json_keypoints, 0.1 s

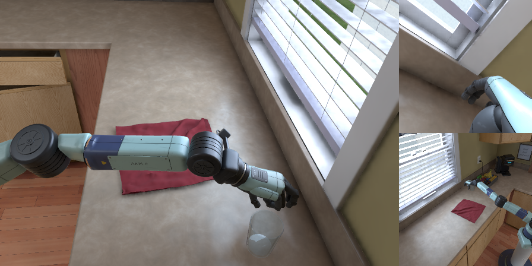R 617 682 989, 25 23 -94, 72 60 34, 61, tips 15 9 125, 24 85 126, 6 85 125, -10 40 66, -21 39 59. Camera 807 187 1614, -51 56 -65, 70 72 7
{"arm": {"points": [586.8, 653.6, 1102.1, 587.9, 657.4, 975.6, 646.1, 706.0, 1003.3], "thumb": [15.1, 9.3, 124.9], "index": [23.9, 85.0, 125.7], "middle": [6.3, 85.1, 125.2], "ring": [-9.8, 40.2, 65.9], "little": [-20.9, 39.3, 59.4]}}

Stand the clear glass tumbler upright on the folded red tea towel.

{"arm": {"points": [585.3, 642.6, 1131.3, 573.2, 638.2, 998.6, 656.4, 708.0, 1039.5], "thumb": [15.2, -12.4, 122.7], "index": [23.8, 105.4, 124.5], "middle": [6.2, 106.4, 125.0], "ring": [-9.8, 40.2, 66.0], "little": [-20.6, 39.3, 59.5]}}
